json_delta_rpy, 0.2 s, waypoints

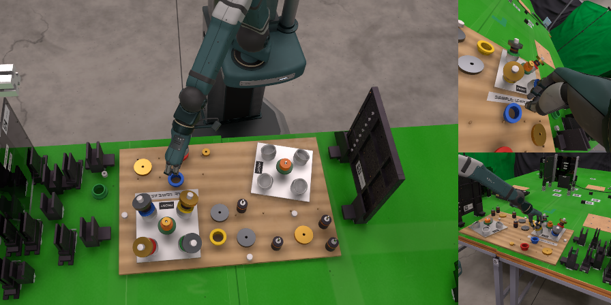R 490 -344 117, 5 -9 -99, 80 -60 9, 4, tips 16 37 124, 21 56 126, 4 57 125. Base. Camera 1157 -405 1448, -46 15 -88, 22 97 6

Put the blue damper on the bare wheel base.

{"arm": {"position": {"x": 0.0, "y": 0.0, "z": -3.1}, "rotation": {"roll": 0.0, "pitch": 0.0, "yaw": -0.1}, "grip": 0.11, "thumb": {"thumb_x": -1.0, "thumb_y": -9.0, "thumb_z": 0.0}, "index": {"index_x": 0.0, "index_y": 7.0, "index_z": 0.0}, "middle": {"middle_x": 0.0, "middle_y": 9.0, "middle_z": 0.0}}}
